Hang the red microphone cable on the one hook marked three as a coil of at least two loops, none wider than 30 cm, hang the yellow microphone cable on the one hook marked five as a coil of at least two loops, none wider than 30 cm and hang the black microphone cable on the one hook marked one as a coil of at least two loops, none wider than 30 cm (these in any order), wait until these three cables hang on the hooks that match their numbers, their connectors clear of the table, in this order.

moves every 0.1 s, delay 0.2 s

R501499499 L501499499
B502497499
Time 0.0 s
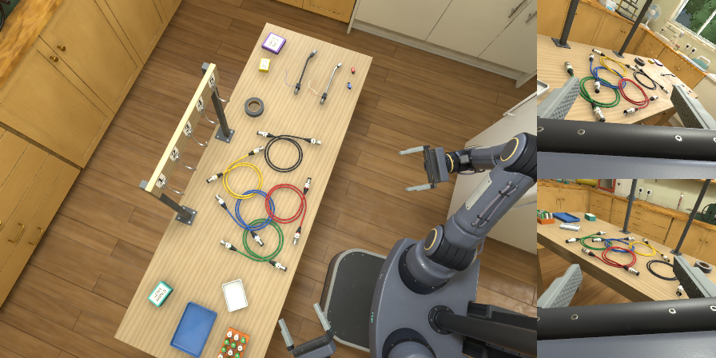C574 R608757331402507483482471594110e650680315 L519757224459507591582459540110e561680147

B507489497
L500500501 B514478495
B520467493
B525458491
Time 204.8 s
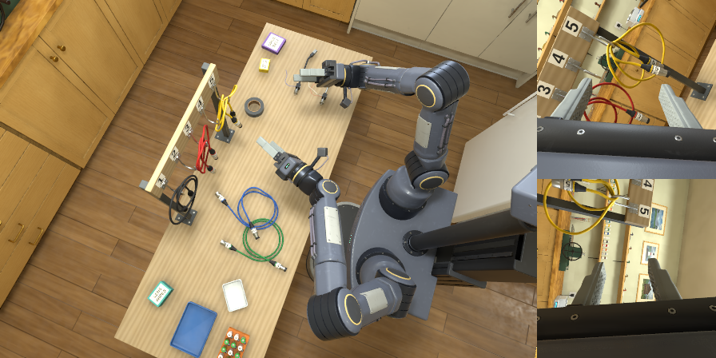C574 R520718396403479489524408469051e601671356 L496722343431510572537590523080e533684230

hold
hold
hold
hold
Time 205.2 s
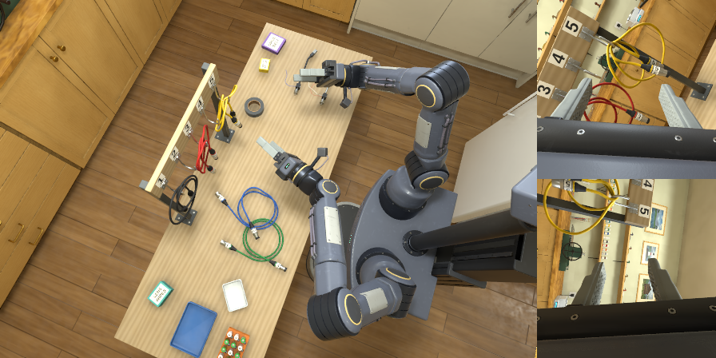C574 R520718396403479489524408469051e601671356 L496722343431510572537590523080e533684230

hold
hold
hold
hold
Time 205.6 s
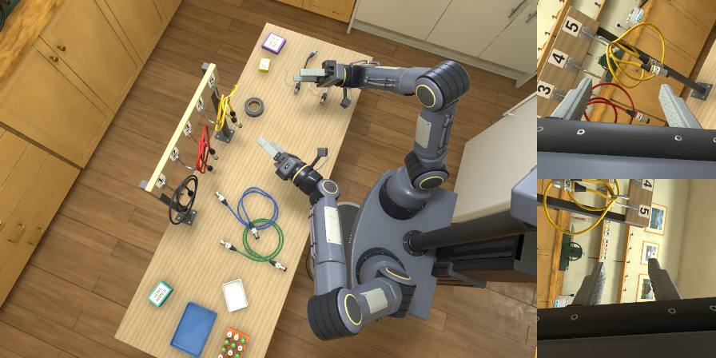C574 R520718396403479489524408469051e601671356 L496722343431510572537590523080e533684230

hold
hold
hold
hold
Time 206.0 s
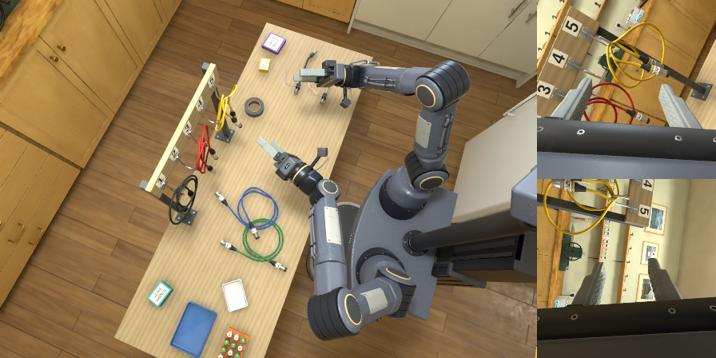C574 R520718396403479489524408469051e601671356 L496722343431510572537590523080e533684230

hold
hold
hold
hold
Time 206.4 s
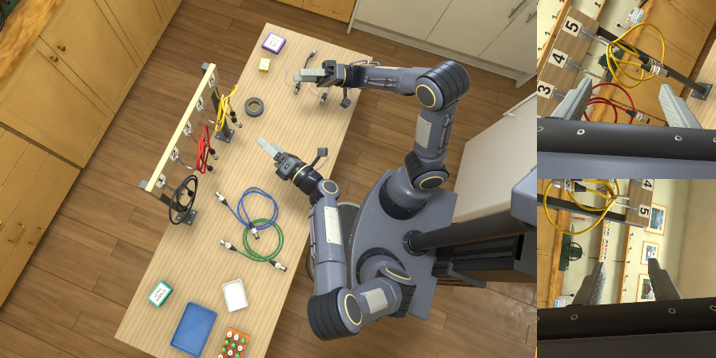C574 R520718396403479489524408469051e601671356 L496722343431510572537590523080e533684230

hold
hold
hold
hold
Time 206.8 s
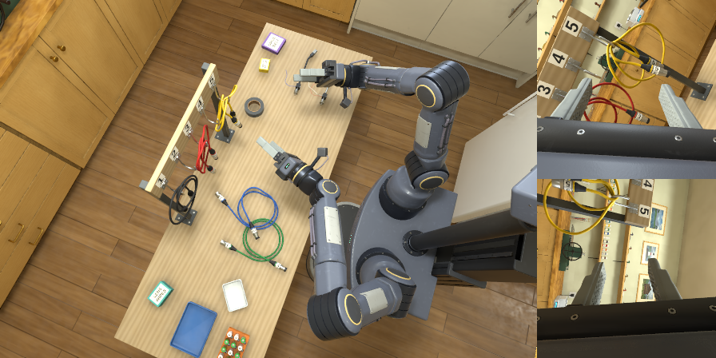C574 R520718396403479489524408469051e601671356 L496722343431510572537590523080e533684230

hold
hold
hold
hold
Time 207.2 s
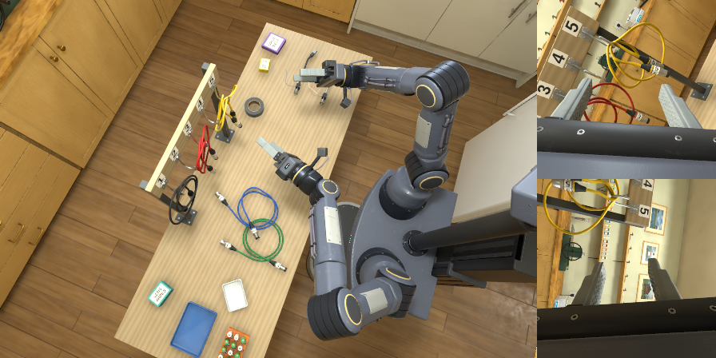C574 R520718396403479489524408469051e601671356 L496722343431510572537590523080e533684230

hold
hold
hold
hold
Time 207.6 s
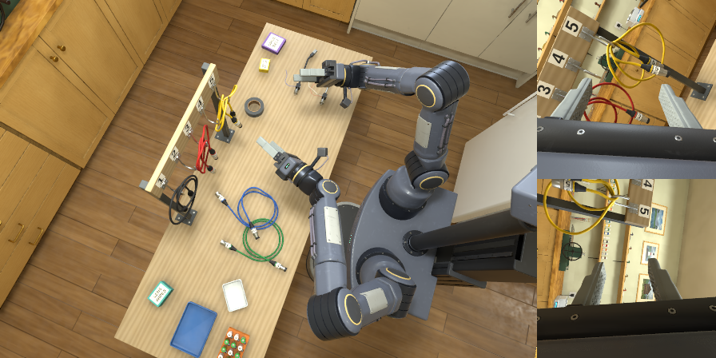C574 R520718396403479489524408469051e601671356 L496722343431510572537590523080e533684230

hold
hold
hold
hold
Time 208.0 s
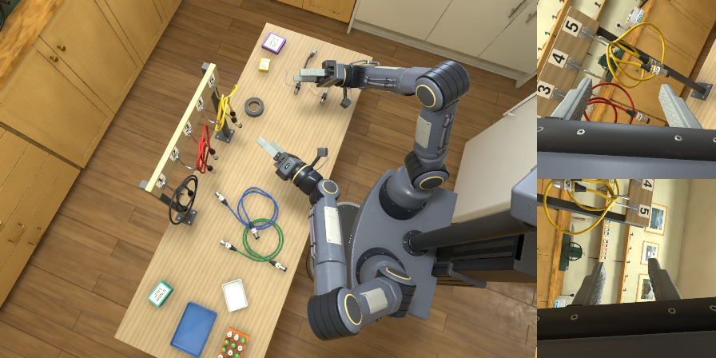C574 R520718396403479489524408469051e601671356 L496722343431510572537590523080e533684230

done
